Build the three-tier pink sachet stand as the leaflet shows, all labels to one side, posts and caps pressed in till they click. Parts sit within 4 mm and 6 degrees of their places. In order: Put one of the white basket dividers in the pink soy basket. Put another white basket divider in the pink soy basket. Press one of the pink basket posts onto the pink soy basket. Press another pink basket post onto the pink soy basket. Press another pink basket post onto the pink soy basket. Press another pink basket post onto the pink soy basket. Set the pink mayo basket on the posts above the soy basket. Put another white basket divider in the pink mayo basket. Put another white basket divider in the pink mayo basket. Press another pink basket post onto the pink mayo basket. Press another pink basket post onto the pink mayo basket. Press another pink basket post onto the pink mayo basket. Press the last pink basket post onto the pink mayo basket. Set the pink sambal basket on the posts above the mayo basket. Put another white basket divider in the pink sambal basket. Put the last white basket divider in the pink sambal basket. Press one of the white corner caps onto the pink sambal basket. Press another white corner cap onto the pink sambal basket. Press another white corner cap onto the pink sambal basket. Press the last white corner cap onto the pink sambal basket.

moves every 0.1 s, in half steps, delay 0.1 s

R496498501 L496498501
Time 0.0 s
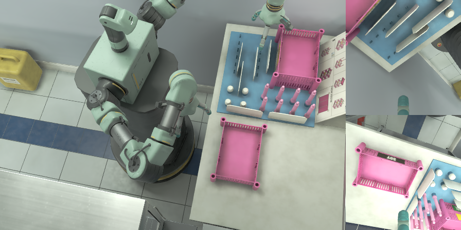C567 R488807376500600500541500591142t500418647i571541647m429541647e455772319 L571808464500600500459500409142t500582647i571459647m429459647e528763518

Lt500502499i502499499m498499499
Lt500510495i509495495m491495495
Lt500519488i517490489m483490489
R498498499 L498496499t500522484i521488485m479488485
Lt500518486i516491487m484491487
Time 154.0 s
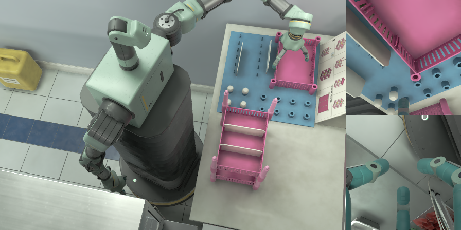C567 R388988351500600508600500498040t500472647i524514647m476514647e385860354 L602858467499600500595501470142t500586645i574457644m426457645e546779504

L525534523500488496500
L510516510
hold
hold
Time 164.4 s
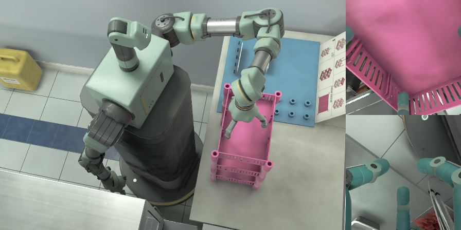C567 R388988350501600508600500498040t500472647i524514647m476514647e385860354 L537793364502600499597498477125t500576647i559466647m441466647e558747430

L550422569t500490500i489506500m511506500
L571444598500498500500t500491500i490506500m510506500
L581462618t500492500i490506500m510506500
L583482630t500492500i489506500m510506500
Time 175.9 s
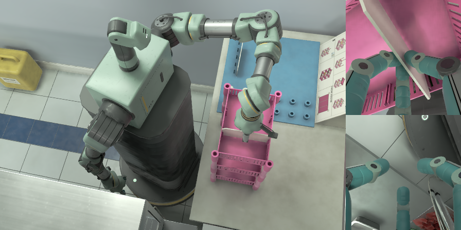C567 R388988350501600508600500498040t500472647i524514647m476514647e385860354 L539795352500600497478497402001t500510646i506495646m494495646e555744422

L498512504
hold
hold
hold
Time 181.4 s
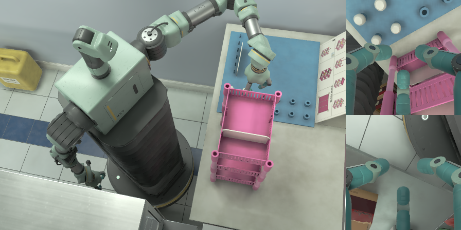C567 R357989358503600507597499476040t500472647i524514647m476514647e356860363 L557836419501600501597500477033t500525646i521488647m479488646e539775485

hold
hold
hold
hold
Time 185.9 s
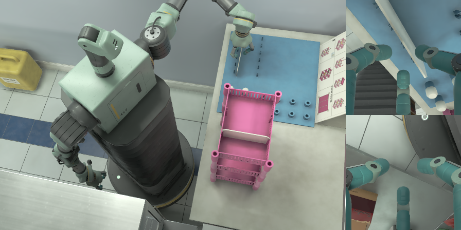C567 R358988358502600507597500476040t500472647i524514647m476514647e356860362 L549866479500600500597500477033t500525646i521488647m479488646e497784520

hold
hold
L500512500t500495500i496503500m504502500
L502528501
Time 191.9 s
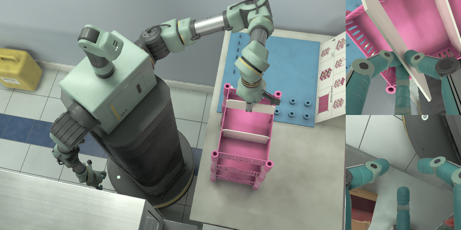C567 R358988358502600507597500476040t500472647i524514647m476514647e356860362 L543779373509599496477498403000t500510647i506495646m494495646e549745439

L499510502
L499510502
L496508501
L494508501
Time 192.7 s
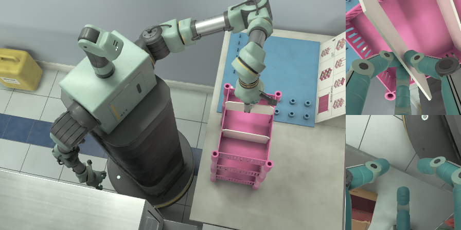C567 R358988358502600507597500476040t500472647i524514647m476514647e356860362 L542784373511599494476496403000t500509647i506495646m494495646e550749441

L498510500i489509493
L500512500501500504500
L500512500501500504500
L500512500501500506500
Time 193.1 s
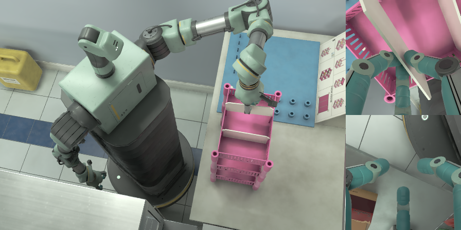C567 R358988358502600507597500476040t500472647i524514647m476514647e356860362 L543786373509599494476497403000t500509647i506495646m494495646e550751441

L500510500501500506500
L500510500501500506500
L500510500
L500512500501500504500
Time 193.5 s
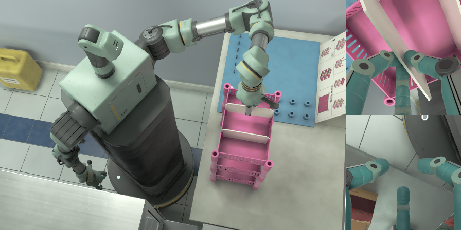C567 R358988358502600507597500476040t500472647i524514647m476514647e356860362 L543788373506600495477497403000t500509647i506495646m494495646e551753441

L500512500
L498512500
L498510500
L498510500
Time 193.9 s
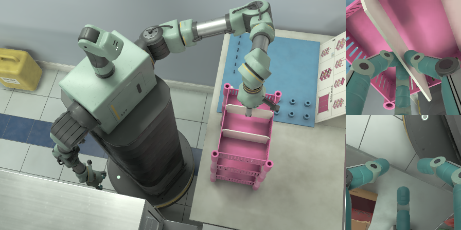C567 R358988358502600507597500476040t500472647i524514647m476514647e356860362 L543791373505600495477497403000t500509647i506495646m494495646e551754441

L499510502
L499512502
L498512500
L496512501
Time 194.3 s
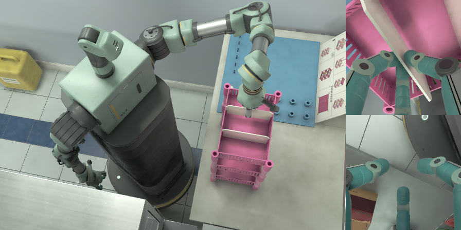C567 R358988358502600507597500476040t500472647i524514647m476514647e356860362 L544793373505600495477497403000t500509647i506495646m494495646e551756441

L496510501
L496510501
L498512500
L498512500
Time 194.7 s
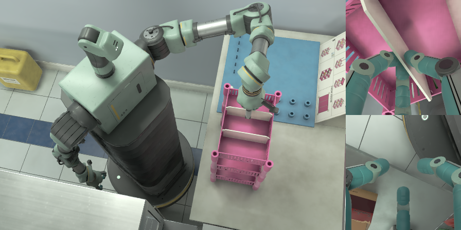C567 R358988358502600507597500476040t500472647i524514647m476514647e356860362 L544796373505600495477497403000t500509647i506495646m494495646e552758442

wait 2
Lt500490495
Lt500495498i495504497m505503497
L498496500t500501500i501500500m499500500
Lt500502500i501499500m499499500
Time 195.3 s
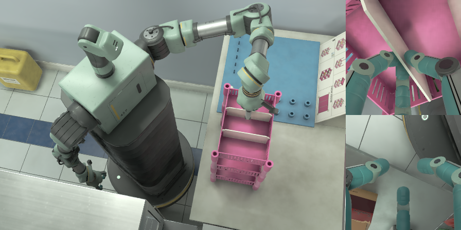C567 R358988358502600507597500476040t500472647i524514647m476514647e356860362 L544797373505600495477497403002t500510647i506495647m493495646e552758442

L498494500t500503500i502499500m498499500
L496474501t500503500i503498500m497498500
L497452503t500508500i508496500m493496500
L496432509500502500500t500515499i515492500m486493500
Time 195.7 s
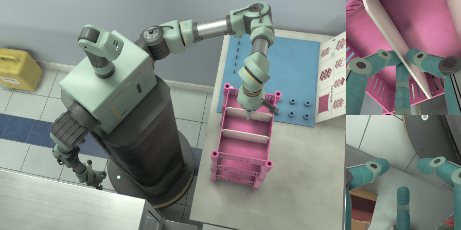C567 R358988358502600507597500476040t500472647i524514647m476514647e356860362 L544795373505600495477497403008t500514647i509493647m491493646e552757442

L500426525500506500500t500521499i521489500m480489500
L504432559502512501500t500519499i520490500m480489500
L510446597503518503500t500512500
L513472627505522503500
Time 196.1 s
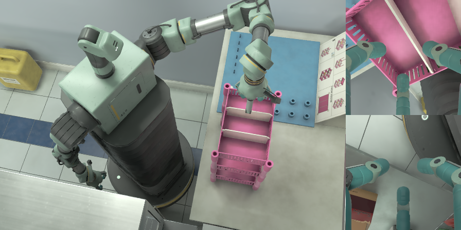C567 R358988358502600508597500476040t500472647i524514647m476514647e356860362 L545782381504600496471497404058t500538646i532482647m468481646e549748449

L515498643505524503500m497499500
L514534639505524503500
L513564627505524503500
L511596602505520503500
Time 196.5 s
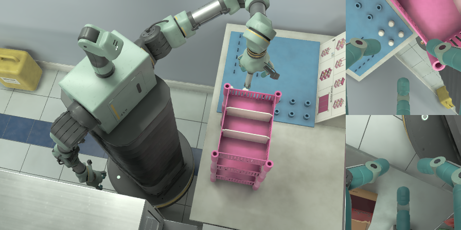C567 R358988359502600507597500476040t500472647i524514647m476514647e356860362 L548786405501600498457499410063t500540647i534480647m466480646e544753471

L507618579505516503500
L505634552504510501500
L502640534
L499644519
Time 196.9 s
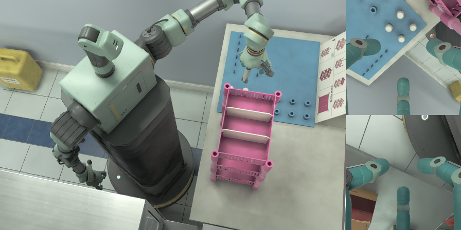C567 R358988358502600507597500476040t500472647i524514647m476514647e356860362 L550809417500600500450500413063t500540647i534480647m466480646e539766484

L496646509500502500500
L495648503
L496648501
L498648500
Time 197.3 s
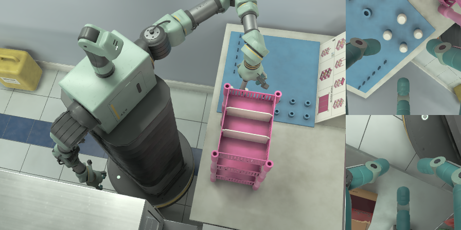C567 R358988358502600507597500476040t500472647i524514647m476514647e356860362 L550835418500600501450501414063t500540647i534480647m466480646e538774486

L498646499
L496642499
L496632499
L496610501
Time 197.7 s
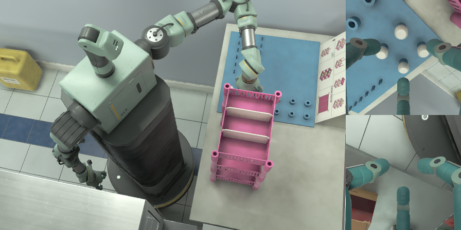C567 R358988358502600507597500476040t500472647i524514647m476514647e356860362 L550858418500600501450500414063t500540647i534480647m466480646e539780485

L496582501
L496546501
hold
L498502500
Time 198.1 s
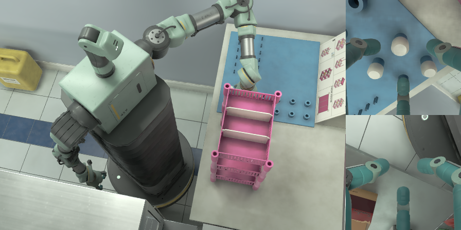C567 R358988358502600507597500476040t500472647i524514647m476514647e356860362 L549872418500600500450500414063t500540647i534480647m466480646e541785482

hold
hold
hold
L499516502t500496500i496502500m503502500
L500534502t500488500i490506500m510506500
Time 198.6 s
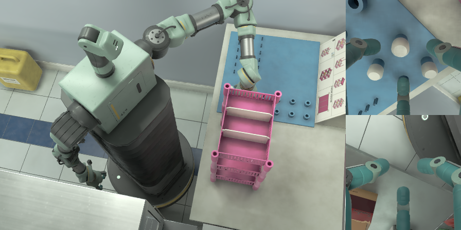C567 R358988358502600507597500476040t500472647i524514647m476514647e356860362 L550873418500600500450500414062t500539647i534481647m466480646e541786482

L500544502t500488500i490506500m510506500
L500538502t500488500i490506500m510506500
L498526500t500488500i490506500m510506500
L498514500t500488500i489506500m510506500
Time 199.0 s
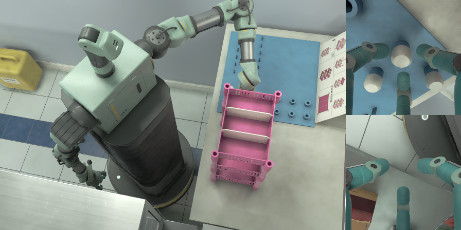C567 R358988358502600507597500476040t500472647i524514647m476514647e356860362 L550880419500600500450500414032t500523647i521488647m478488647e541788480

Lt500495500i495503500m506503500
Lt500499499i498501499m502501499
Lt500488494i484509491m516509491
Lt500477487i472516480m528516481
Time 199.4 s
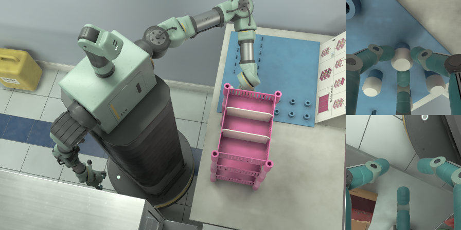C567 R358988358502600507597500476040t500472647i524514647m476514647e356860362 L550881419500600500450500414023t500518646i517490647m482490646e542789479

Lt500472483i466519473m534519474
L496494501t500472482i465520472m535519472
L496474501t500472482i465520471m536520471
L496446499t500472481i464521470m536520470
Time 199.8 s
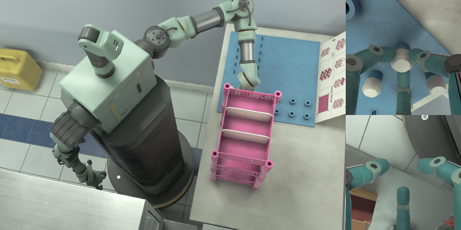C567 R358988358502600507597500476040t500472647i524514647m476514647e356860362 L550881419500600500450500414020t500516645i516490646m483490646e542789479

L498410499t500471481i464521469m537521469
L498382499
L498362500
L496352499
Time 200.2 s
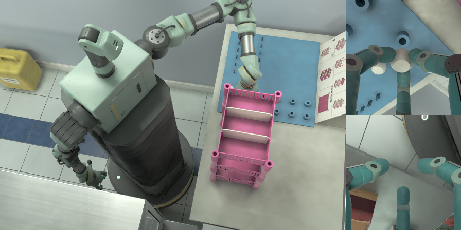C567 R358988358502600507597500476040t500472647i524514647m476514647e356860362 L550862418500600500450500414020t500516645i516490646m483490646e539782484

L496346499
L496344499e493456512
L496344499e495456503
L496344499500498500500e500458498
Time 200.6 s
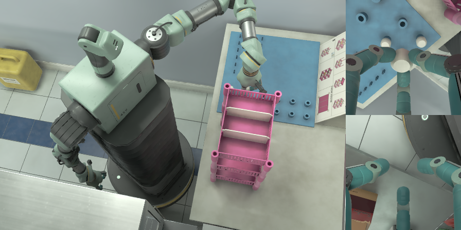C567 R358988358502600507597500476040t500472647i524514647m476514647e357860362 L550836418501600500450500414020t500516645i516490646m483490646e538775487

L492346494e507456486
L488346486500496502500
L484348471502494501500
L478354454502492500500
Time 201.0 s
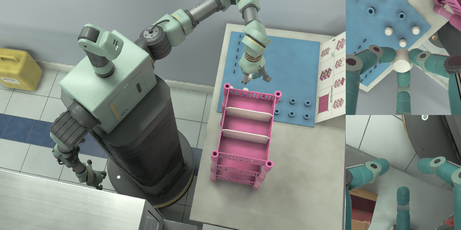C567 R358988359502600507597500476040t500472647i524514647m476514647e356860362 L549812417500600499451499413020t500516645i516490646m483490646e538769486

L471364433502488500500
L466376416500482500500m538520468
L465398395500478500500
L465416379500474500500
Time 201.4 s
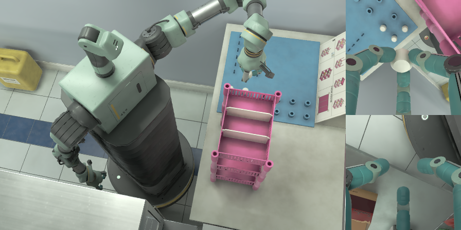C567 R358988358502600507597500476040t500472647i524514647m476514647e356860362 L544787403500600500460500408020t500516645i516490646m483490646e545754468

L470438365500472500500
L476456355500470500500
L485474351500468500500
L495484349500468500500
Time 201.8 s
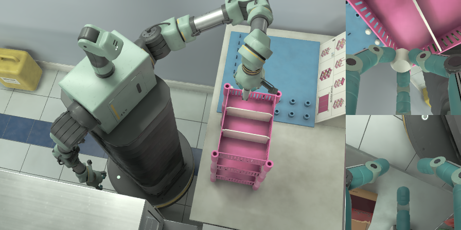C567 R358988358502600507597500476040t500472647i524514647m476514647e356860362 L541779382500600500475500403020t500516645i516490646m483490646e548747449

L508494350498468500500
L518502351498468499500
L531508354498468499500
L541512358500470498500
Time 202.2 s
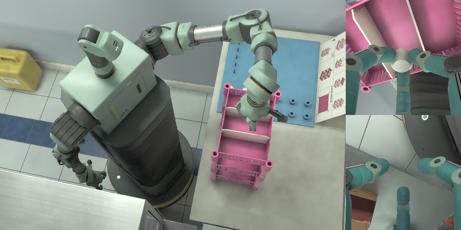C567 R358988358502600507597500476040t500472647i524514647m476514647e356860362 L543779352500600501497501400020t500516645i516490646m483490646e546743417

L550514364500472498500
L553516375500474498500
L549516401498478499500
L540514428497482497500
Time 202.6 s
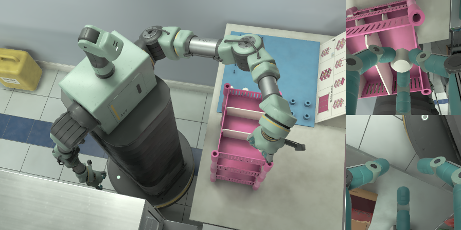C567 R358988358502600508597500476040t500472647i524514647m476514647e356860362 L552782329499600501513501401020t500516645i516490646m483490646e537743394

L526508463
L513502486
hold
hold
